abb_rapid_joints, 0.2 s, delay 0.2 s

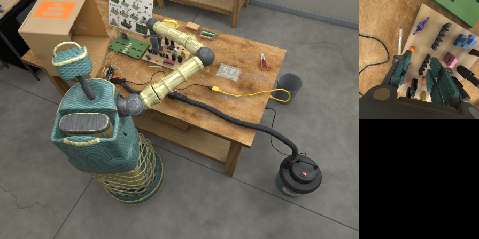R joints 116 59 69 113 -78 -87 -24, 672 -303 1003, 1 0 -100, 96 -27 1, 42. Torso joints 589. Base. Camera -813 -590 2486, 50 6 -86, 2 -100 -6
MoveAbsJ [115.9,59.4,69.3,113.0,-77.7,-86.5,-23.6], vmax, fine, tool0;
g_MoveTo 41.6;
Set_torso [588.6];
Set_base [0.0,0.0,0.0];

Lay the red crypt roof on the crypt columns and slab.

MoveAbsJ [118.3,66.7,67.3,116.8,-78.5,-88.5,-27.1], vmax, fine, tool0;
g_MoveTo 44.6;
